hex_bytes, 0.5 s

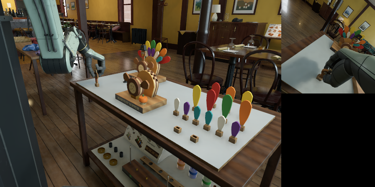R -264 328 1110, 0 100 0, 75 0 66, 14, tips 20 39 149, 31 73 150, 8 71 150, -13 48 80. Base. Camera 420, 0 38 93, 100 -1 0

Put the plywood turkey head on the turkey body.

800800800800800800F797F680D8028017A38028017DB801800800800800800800
